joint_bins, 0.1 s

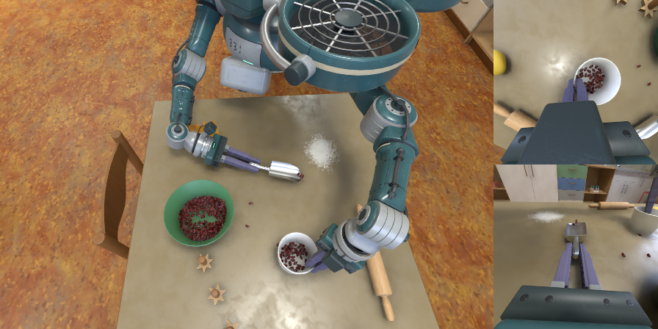R joints 56 -10 -59 37 -65 75 -93, 289 188 607, -45 84 -31, 88 48 0, 14. L joints 91 64 -87 47 99 -81 -17, 411 461 638, 26 -13 -96, 0 -99 13, 4. Torso joints 223. Camera 580 422 1249, -37 -34 -86, -67 74 0

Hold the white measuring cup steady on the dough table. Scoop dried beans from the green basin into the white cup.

128 128 128 128 128 128 128 0 128 128 128 128 128 128 128 0 128
